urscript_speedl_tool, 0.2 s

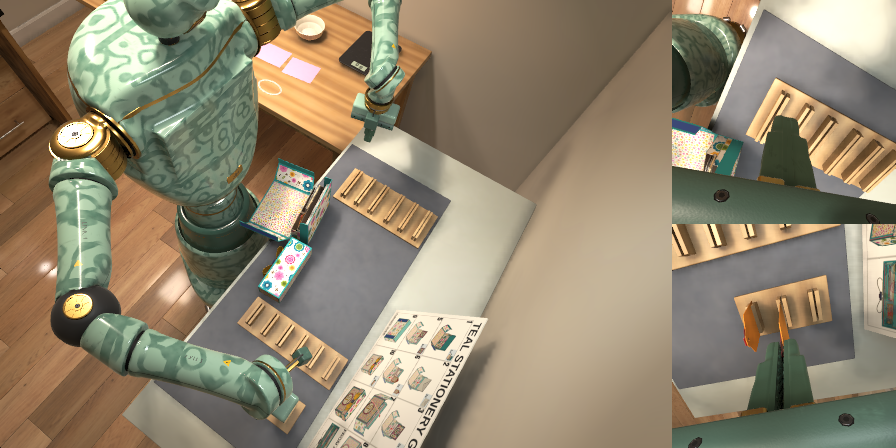R -72 894 72, -3 100 2, 83 3 -56, 3. L 149 882 723, -4 100 -1, 95 3 -31, 0. Base. Camera 1875, 6 89 46, 100 -7 0

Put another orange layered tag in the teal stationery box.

speedl(in_tool([0.037, -0.021, -0.204, 0.00, 0.00, 0.00]), a=5) # right
rq_move(255) # right
speedl(in_tool([0.002, -0.005, 0.006, 0.07, -0.04, -0.67]), a=5) # left
rq_move(255) # left
set_base([0.000, 0.000, 0.00])
